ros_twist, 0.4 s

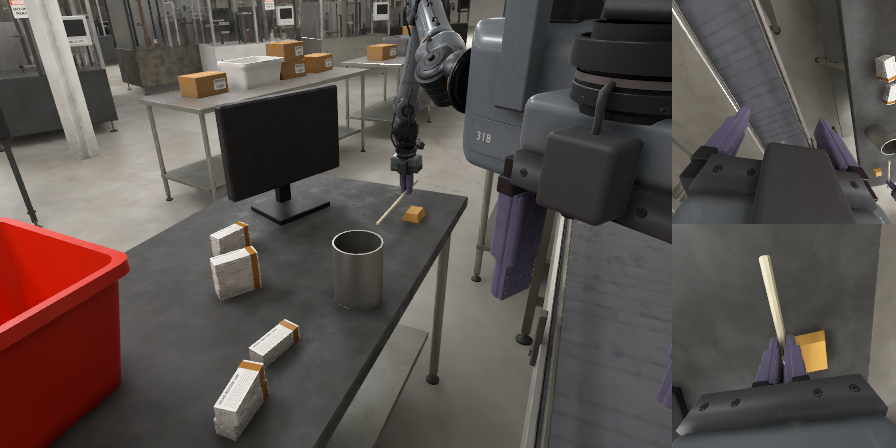R -146 -586 74, -6 1 -100, -50 86 4, 10. L 531 408 490, 0 0 -100, 0 -100 0, 94. Camera 753 514 658, -44 -78 -45, -86 50 -3

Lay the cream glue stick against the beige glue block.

right_twist: {linear: {x: -0.030, y: -0.019, z: -0.109}, angular: {x: -0.01, y: -0.11, z: 0.09}}
right_gripper: {position: 0.000}
left_twist: {linear: {x: 0.000, y: 0.000, z: 0.000}, angular: {x: 0.00, y: 0.00, z: 0.00}}
left_gripper: {position: 0.094}
